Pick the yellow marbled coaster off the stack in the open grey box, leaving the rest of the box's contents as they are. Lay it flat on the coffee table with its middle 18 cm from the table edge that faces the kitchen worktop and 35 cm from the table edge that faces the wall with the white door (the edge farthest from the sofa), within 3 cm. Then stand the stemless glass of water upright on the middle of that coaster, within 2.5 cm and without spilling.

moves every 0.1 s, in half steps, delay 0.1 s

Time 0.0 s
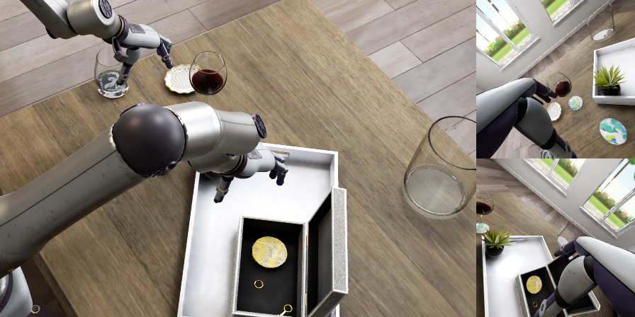C553 R533804463501600500581499559105t516488636i528615637m505616638r482616634 L475825552500600499419499442106t516512636i528385637m505384638r482384634

hold
Rm500498500
Rm500480500r501490502
Rm500458495r504459498
Rm500437476r506432479
Rm500443461r505434459
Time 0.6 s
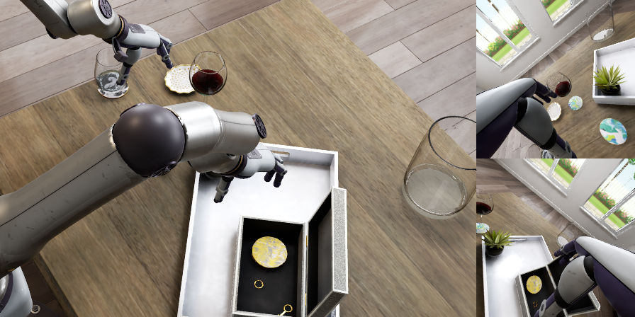C553 R533804463501600500581499559100t516488636i528615637m505593638r484599636 L475825552500600499419499442106t516512636i528385637m505384638r482384634

Rr503462465
Rr501484476
Rr500495488
Ri500499500r500497493
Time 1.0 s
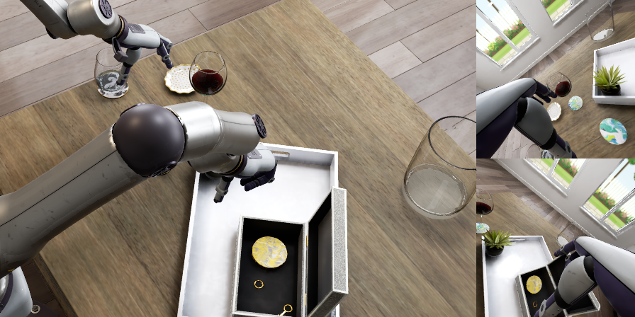C553 R533804463501600500581499559072t517488636i528615637m506537600r489533596 L475825552500600499419499442106t516512636i528385637m506384638r482384634

R504508498t500505501i500495501
R508518499500502500500i499493501
R517540499500504500500t500505501
R527562497500508500500t500506501i500495501m500500499r500500499
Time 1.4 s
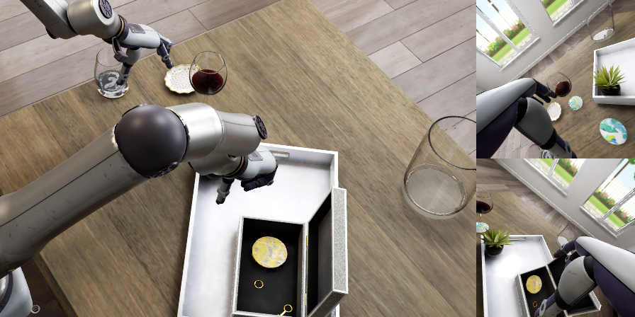C553 R534806463501600500581499559065t517492637i528610638m505536599r489531589 L475825552500600499419499442106t516512636i528385637m506384638r482384634

R534582494500510500500t500515502i499487502m500498495r500499496
R541592494501510497500t500504501i500496501m500500499r500500499
R543598495501510497500t500509501i499491501m500499497r500499496
R544598497501512497500t500492498i501508498m500501503r500501502
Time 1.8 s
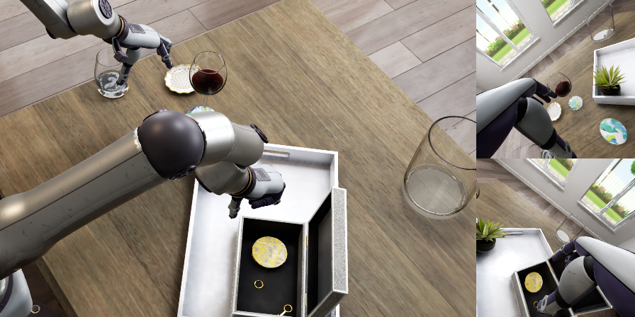C553 R541823462500600500584499553048t517502638i527599640m505535596r489530586 L475825552500600499419499442106t516512636i528385637m505384638r482384634

R546596496499512498500
R548594495499512498500
R549590493501510497500r500500501
R548582495
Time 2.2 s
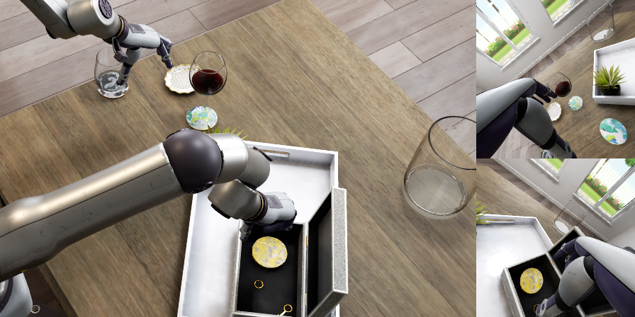C553 R551844461501600500589499546059t517495637i528607638m505536598r489531588 L475825552500600499419499442106t516512636i528385637m505384638r482384634

R540562497
R527540497
R517518499
R509506501
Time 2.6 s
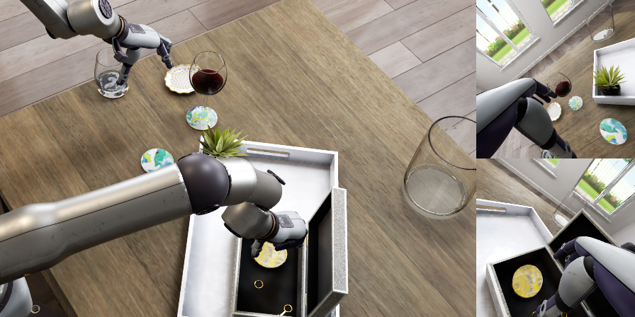C553 R559858460501600501590498544061t517495636i528607638m505536599r489531588 L475825552500600499419499442106t516512636i528385637m505384638r482384634

hold
hold
R501502502
R498506505
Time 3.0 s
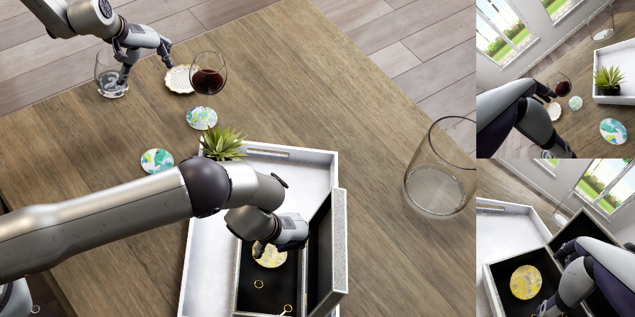C553 R560859460502600501590498544061t517495636i528607638m505536599r489531588 L475825552500600499419499442106t516512636i528385637m505384638r482384634

R494512511
R491524521
R490536528
R492546523
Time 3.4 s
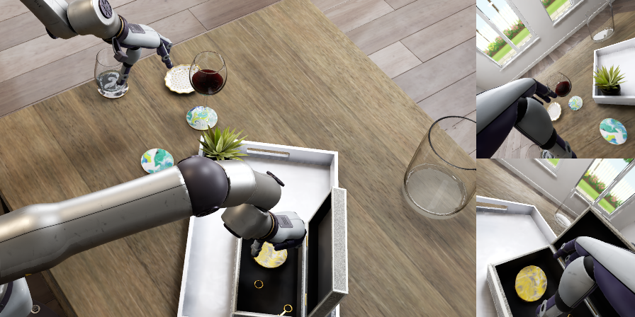C553 R558863464502600501590498544061t517495636i528607638m506536599r489531588 L475825552500600499419499442106t516512636i528385637m505384638r482384634

R495552515
R499552507
R501550502
R502538499
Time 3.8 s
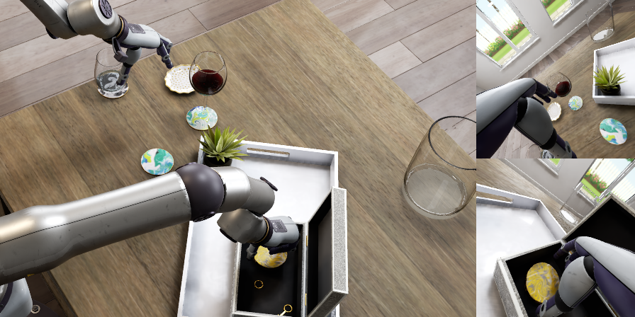C553 R557874466501600501590498544061t517495636i528607638m506536599r489531588 L475825552500600499419499442106t516512636i528385637m506384638r482384634

R502522499
R501510502
hold
hold
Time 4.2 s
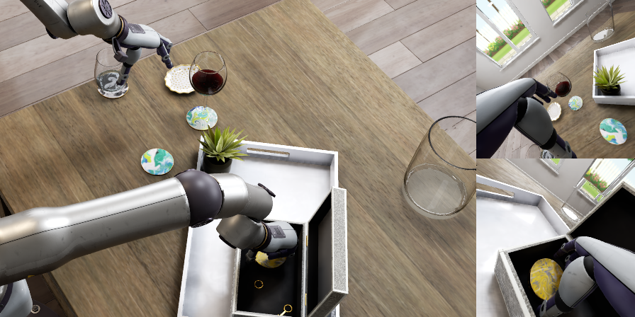C553 R557879467502600501590498544061t517495636i528607638m505536599r489531588 L475825552500600499419499442106t516512636i528385637m506384638r482384634

hold
R500502500
R500506500
R500510500
R500510500
R500510500
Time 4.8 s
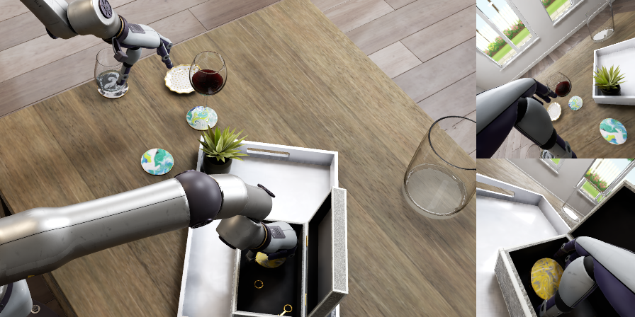C553 R557880467502600501590498544061t517495636i528607638m505536599r489531588 L475825552500600499419499442106t516512636i528385637m505384638r482384634

R500510500
R500512500
R500500500
Rt500501501
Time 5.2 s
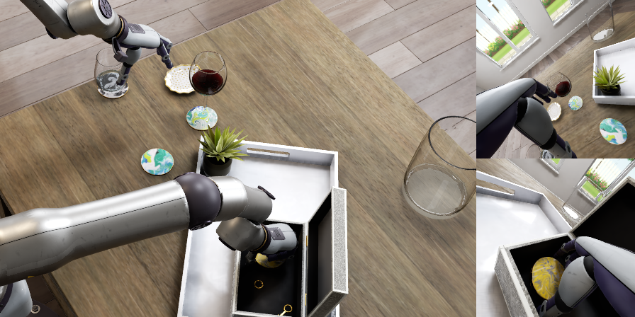C553 R558881467502600501590498544061t517494636i528607638m505536599r489531588 L475825552500600499419499442106t516512636i528385637m505384638r482384634

hold
hold
Rt500501500
hold
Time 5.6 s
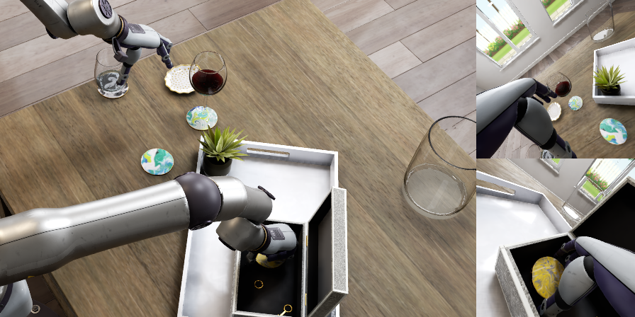C553 R557881466502600501590498544061t517494637i528607638m506536599r489531588 L475825552500600499419499442106t516512636i528385637m506384638r482384634

R500500500t500503500i500495500
R500494500t500505500i499494500
R503492501500500500500t500505500i499495500
R503494501t500504500i500495500
Rt500505500i500494500
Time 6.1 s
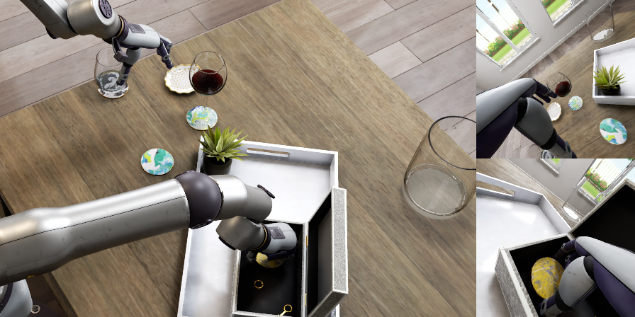C553 R557880467502600501590498544054t517499637i527602638m505536599r489531588 L475825552500600499419499442106t516512636i528385637m505384638r482384634

Rt500505500i500495500
Rt500501500i500498500
Rt500506501i499493501m500499498r500499498
Rt500512501i499488500m500498495r500498495
Rt501514501i499486500m500498495
Rt501514501i499486500m500498495r500499495
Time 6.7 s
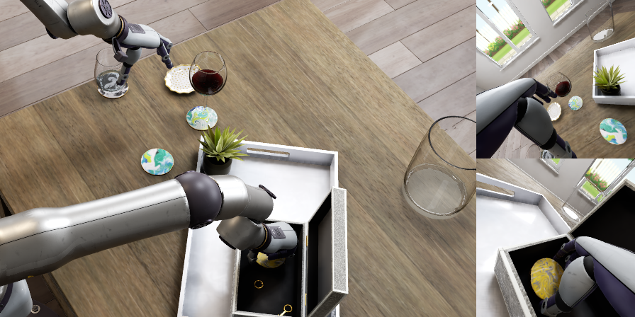C553 R558880467502600501590498544048t516502637i527598638m506535596r489530586 L475825552500600499419499442106t516512636i528385637m505384638r482384634

Rm500498495r500499495
R500498500t502514500m500498495r500499495
R500492500m500498495r500499495
R500484500m500499495r500499495
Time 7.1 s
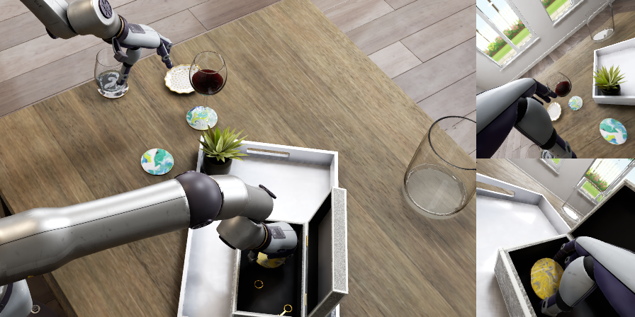C553 R557879467501600501590498544046t516502637i527597638m505532589r489528579 L475825552500600499419499442106t516512636i528385637m505384638r482384634

R500468500m500499495r500499495
R500454500m500499495r500500495
R500442500
R500436500m500500496r500501497
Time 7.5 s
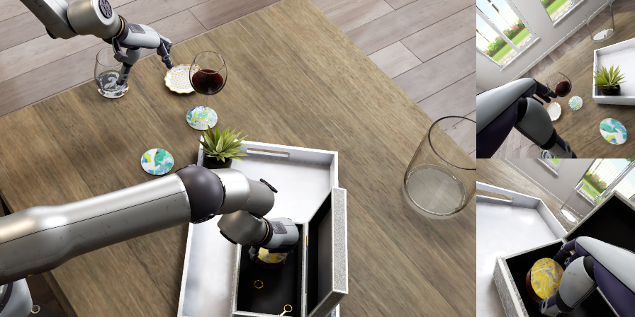C553 R558873467502600501590498544045t516502637i527597638m505531583r489527573 L475825552500600499419499442106t516512636i528385637m505384638r482384634

R500442500
R497456499
R497470499
R500482500
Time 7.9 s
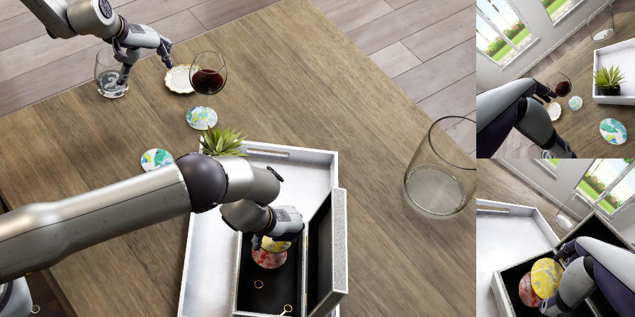C553 R558860467502600501590498544045t516502637i527597638m505531580r489528570 L475825552500600499419499442106t516512636i528385637m505384638r482384634

hold
hold
Rm500501499
hold
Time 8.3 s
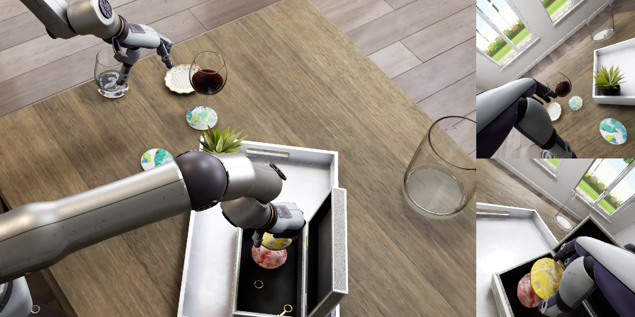C553 R558858467502600501590498544045t516502637i527597638m505531579r489528570 L475825552500600499419499442106t516512636i528385637m506384638r482384634

R496500500
R486500503
R475502508
R454504515
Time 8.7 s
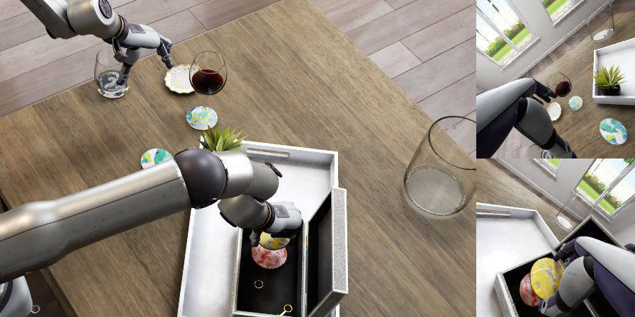C553 R556858467501600501590498544046t516502637i527597638m505532579r489528570 L475825552500600499419499442106t516512636i528385637m506384638r482384634

R433504521500502500500
R416504526
R406506528498502501500 L499500503
R402508530498504501500 L493504509501498502500
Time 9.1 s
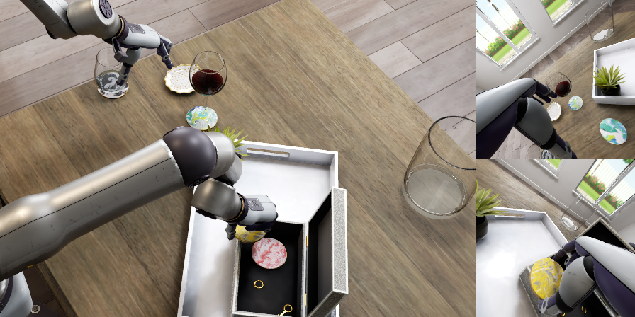C553 R540859472501600502590498544046t516502637i527597638m506532579r489528570 L475825552500600499419499442106t517512636i528385637m506384638r482384634

R398508531 L488510522503496501500
R398508531 L477516540505494502500
R400508530500502500500 L467522557507490506500
R400508530500504500500 L459528569508488508500
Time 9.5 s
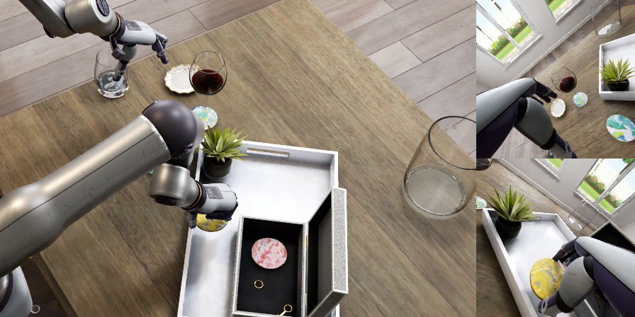C553 R518861479501600501591498542046t516502637i527597638m505532579r489528570 L471827559498600502421499439106t517512636i528385637m506384638r482384634

R403506532 L457532574509488507500
R401506532498502501500 L454532577509486507500
R400508530 L454534577509486507500
R400508530500502500500 L456538577512486508500
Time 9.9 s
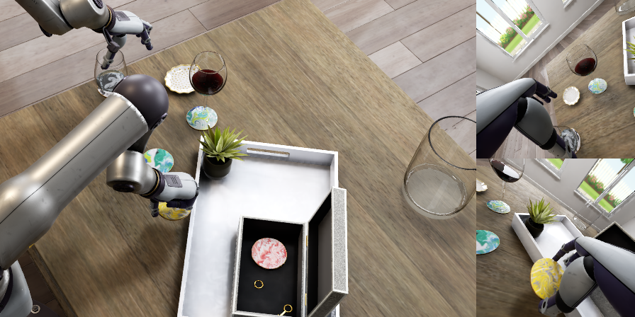C553 R496863486501600501592498540046t516502637i527597638m505532579r489528570 L461834576492599507428499431106t517512636i528385637m506384638r482384634

R402508530500502500500 L460542571509488507500
R402508530498502501500 L463542563506492504500
R403510532498502501500 L471538551503498501500
R403518532500502500500 L481528534
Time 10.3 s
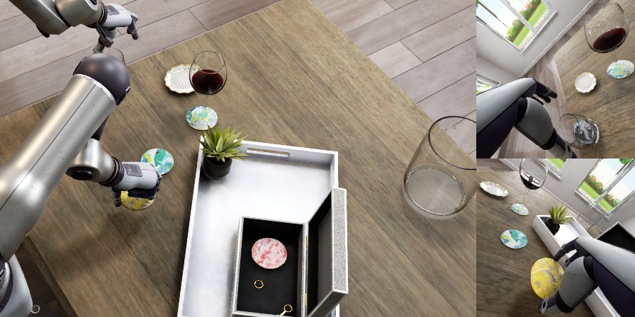C553 R474864492502600501592498538046t516502637i527597638m505532579r489528570 L452843590487598511433500426106t517512636i528385637m505384638r482384634

R408528529500502500500 L490516517
R417540525501502502500 L497508508
R433550521501502502500 L499502503
R450556516
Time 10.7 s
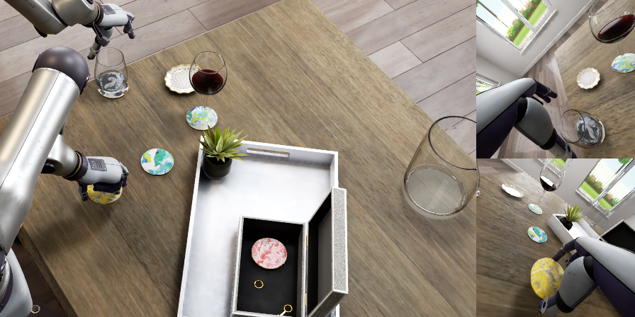C553 R455872498502600501593498536046t516502637i527597638m505532579r489528570 L450847594487598512432500426106t517512636i528385637m506384638r482384634

R465554510
R481540506
R491524504 L500500500
R498510501
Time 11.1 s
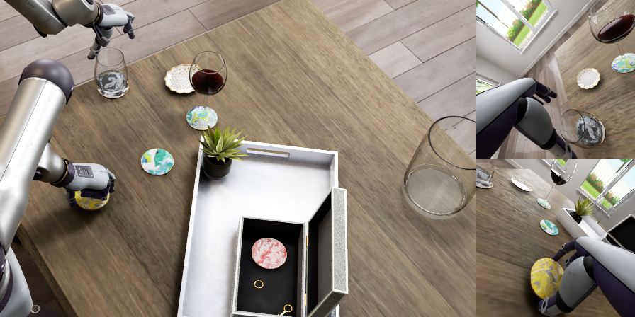C553 R448882500502600501593498536046t516502637i527597638m506532579r489528570 L450847594487598512432500426106t517512636i528385637m505384638r482384634

R500502500t503514501
hold
hold
R500502500
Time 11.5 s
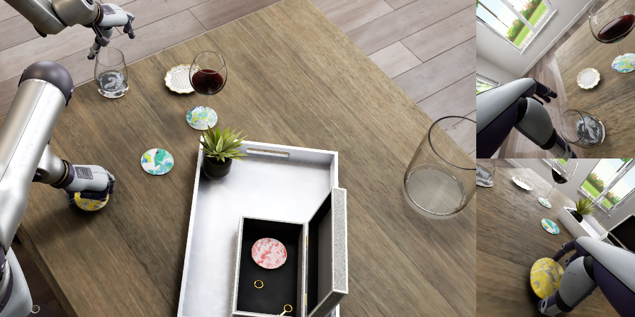C553 R448883500501600501593498536046t517502637i527597638m505532579r489528570 L450847594487598512432500426106t517512636i528385637m505384638r482384634

R500506500
R500508500
R500510500
R500510500
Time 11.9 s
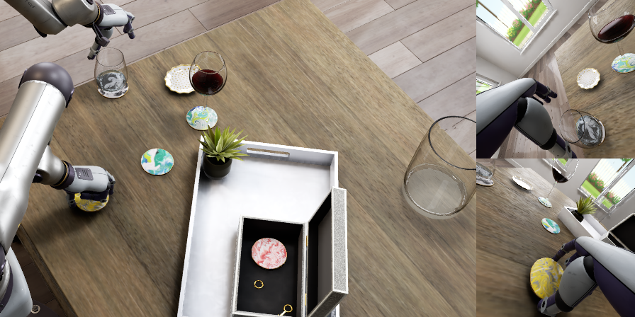C553 R448884500501600501593498536046t517502637i527597638m506532579r489528570 L450847594487598512432500426106t517512636i528385637m505384638r482384634

R500510500
R500500500
hold
hold
hold
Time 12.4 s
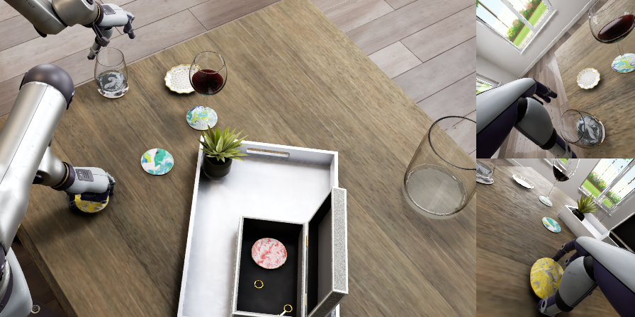C553 R448885500501600501593499536046t517502637i527597638m505532579r489528570 L450847594487598512432500426106t517512636i528385637m505384638r482384634

Rt501514501
hold
Ri499487500 Lr500501500
Rt500506500i499494500 L500504500t500496501i500502501m500501500r500503500
Rt500500499i500501500 L497512499t500485504i499509503m500505501
Rt500499500 L497526497t500494501i500505501m500504500
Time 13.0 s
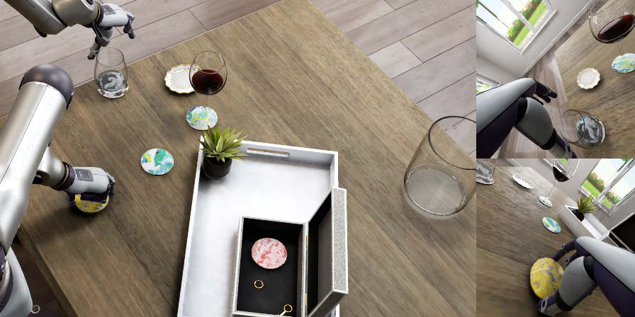C553 R448885500501600501593498536046t517502637i527598638m505532579r489528570 L450847594487598512432500426106t517511636i528386637m505385638r482385634

Rt500498500i500501500 L494542496t500503499i500499500m500501500
Ri500502500 L494552496
Rt500497500i500503500 L497554497
Rt500493500i501509500m500501509r500500508 L499554498
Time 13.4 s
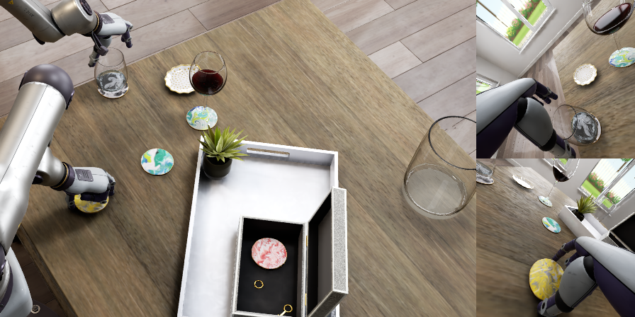C553 R448885500501600501593498536050t517499637i527600638m505532579r489528570 L449857593487598512432500426104t516509637i528388638m506387638r483387634

Rt500495500m500502510r500501512 L500552500
Rm500503510r500501512 L500542500
Rm500503510r500502509 L500528500
Rm500502508r500502506 L500514500
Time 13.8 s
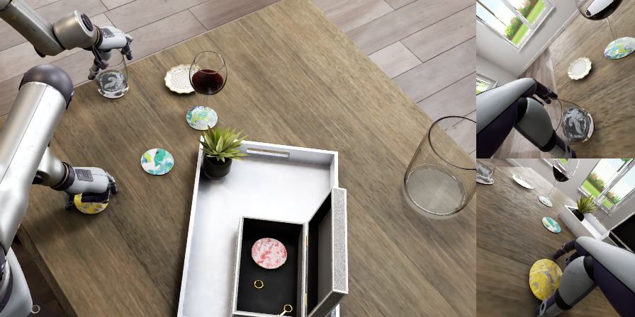C553 R448885500501600501593498536061t517494637i528608638m505534588r489529582 L449866593487598511432500426105t516509636i528388638m505387638r483387634

Rm500501507 L500506500
Rr500501502
hold
Lt500499501i500499500r500501500
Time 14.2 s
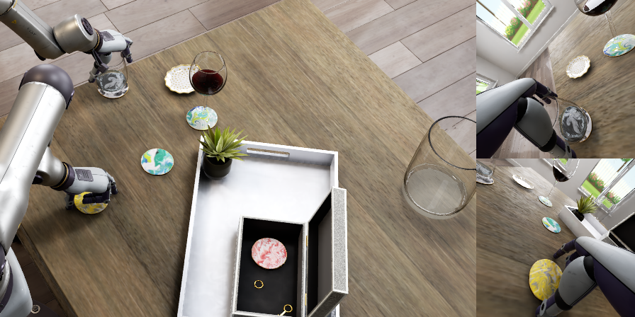C553 R448885500501600501593498536062t517494637i528609638m506536598r489531588 L449868593487598512432500426105t516509636i528388638m505387638r483387634

R500492500 Lt500492501i500505500m500505500r501506500
R502480499 Lt500486501i499511500m500511500r501511500
R507460495 Lt500491500i499511500m500511500r501512500
R511438489 Lt500502500i499510499m500511499r501512500
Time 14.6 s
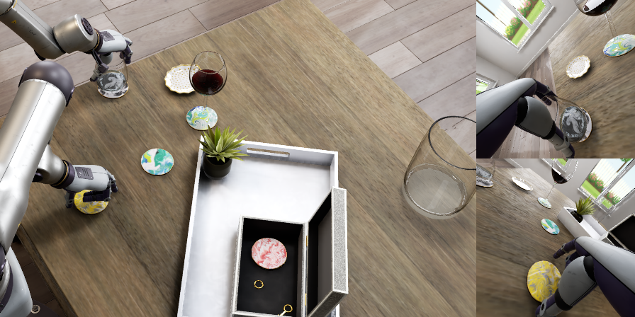C553 R449880500501600501593498536062t517494637i528609638m505536598r489531588 L449868593487598512432500426086t516499639i527397638m506397638r484398634

R524422479500498500500 Lt500505499i500501500m500500499r500502500
R538420467500496500500 Lt500491501i500506501m500501500r500499500
R552430453498492501500 Lt501474502i499512501m500504500
R562448442498490501500 Lt501472502i499515501m500507500
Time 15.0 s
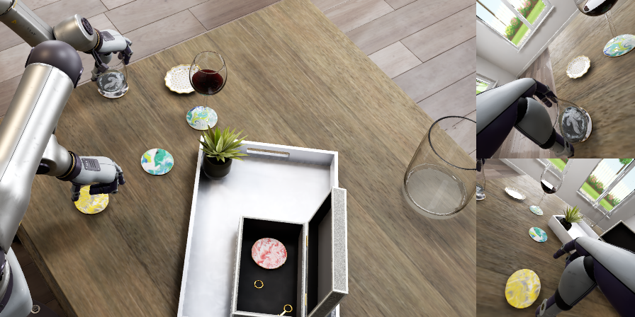C553 R457863493501600501592499540062t517494637i528609638m506536598r489531588 L449868593487598512432500426078t516496639i527401639m505401638r484400634

R571464436500488500500 Lt502474499i499519499m500510499r500501500
R574476433499486498500 Lt502474498r500504500
R573484431497488499500
R575484430498488501500 Lt502473498i499519499r500503500
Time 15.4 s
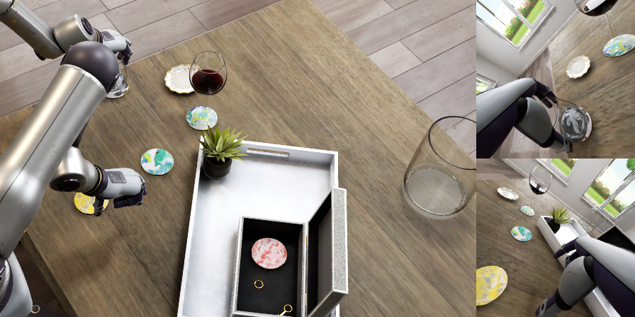C553 R473857478501600500588499548062t517494637i528609638m505536598r489531588 L449868593487598512432500426076t516495639i527402638m506402638r484403634

R576484432500488500500 L500498500
R576484432499488498500 L500494500
R570486434499488498500 L500484500
R564486439500490500500 L500472500
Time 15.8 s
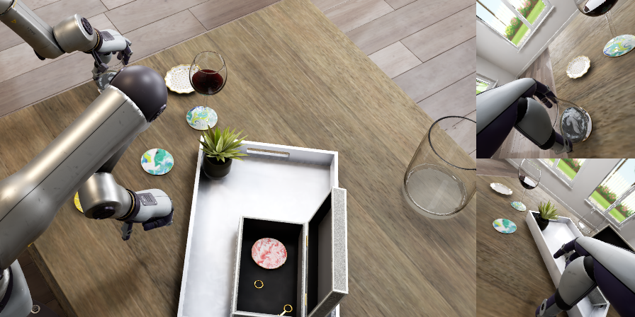C553 R487854465501600500583499556062t517494637i528609638m506536598r489531588 L449867593487598512432500426076t516495639i527402638m505402638r484404634

R550490453500492500500 L500468500t502472498i498520499m500510499r500502500
R531494470 L500468500
R517496484500498500500 L501472502
R507498495 L500482500
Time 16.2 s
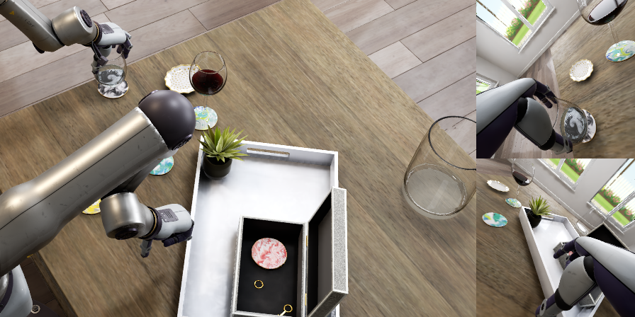C553 R496852456501600500580499560062t517494637i528609638m506536598r489531588 L449861593487598512432500426076t516495638i527402638m506402638r484406634

L500490500
R500500500
hold
hold
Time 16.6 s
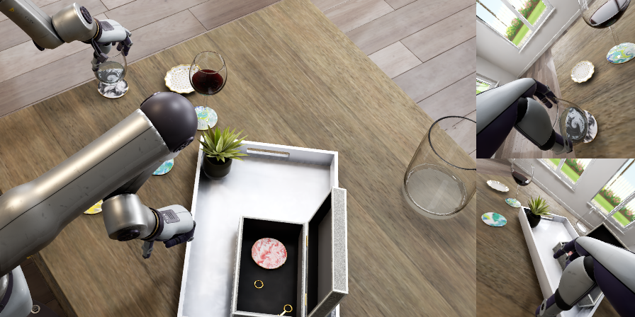C553 R497852456501600500580499560062t517494637i528609638m506536598r489531588 L449859593487598512432500426076t516495638i527402638m505403638r484406634

L499498498
L499498492
L499498483
L501498467
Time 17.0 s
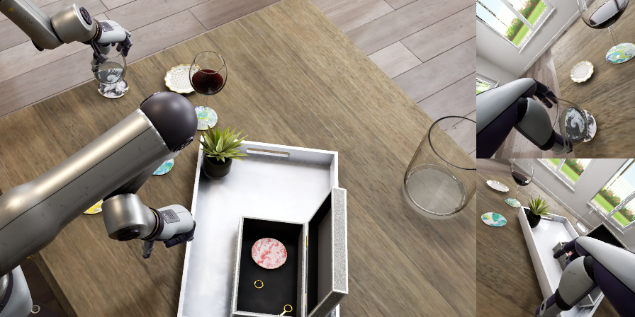C553 R497852456501600500580499560062t517494637i528609638m506536598r489531588 L449859592487598512433500426076t516495638i527402638m505403638r484406634

L500496452
L500498433
L499498418
L499498408
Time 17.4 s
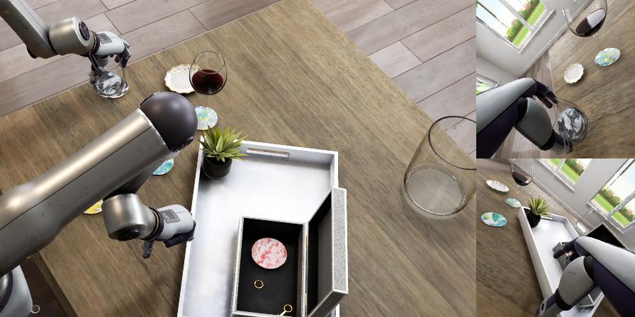C553 R497852456501600500580499560062t517494637i528609638m506536598r489531588 L449859579487598512433500426076t516495638i527402638m505403638r484406634

L499498403
L498498401
L499496403
L499498403
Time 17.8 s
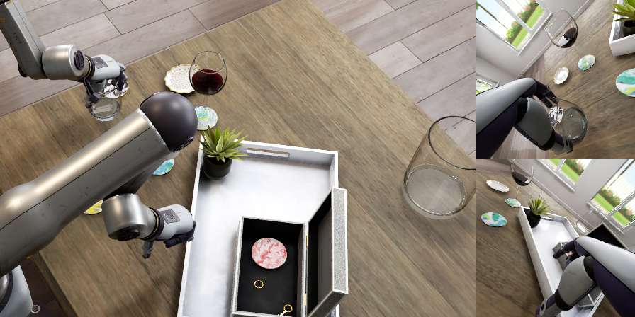C553 R497852456501600500580499560062t517494637i528609638m505536598r489531588 L448858559488598512433501426076t516495638i527402638m505403638r484406634

L499498403
L498498401
L499498403
L499498403
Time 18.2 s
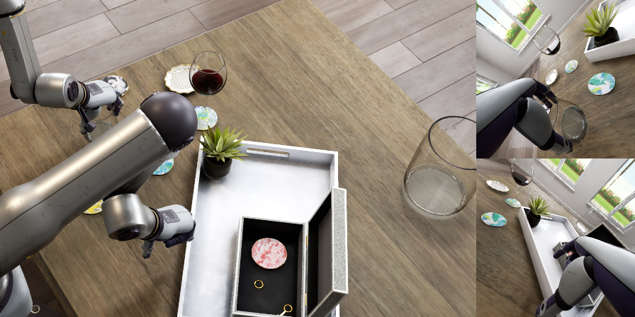C553 R497852456501600500580499560062t517494637i528609638m506536598r489531588 L448858537487598512433500426076t516495638i527402638m506403638r484406634

L499498403
L499498403
L500500405
L499506418
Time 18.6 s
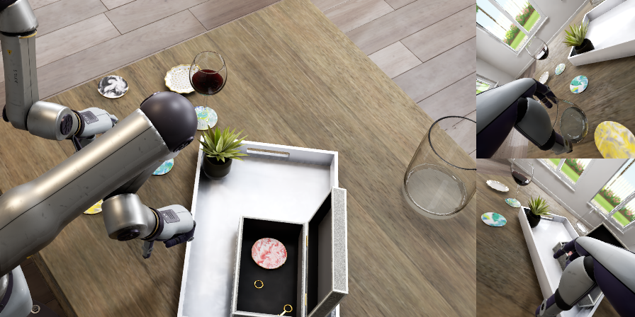C553 R497852456501600500580499560062t517494637i528609638m506536598r489531588 L448858513487598512433500426076t516495638i527402638m506403638r484406634

L498516432
L499526451
L500534470
L501528487
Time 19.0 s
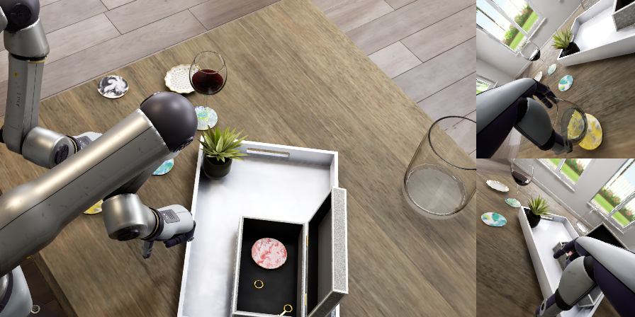C553 R497852456501600500580499560062t517494637i528609638m506536598r489531588 L447862503487598512433500426076t516495638i527402638m505403638r484406634

L501518493
L501508497
L500502500
hold
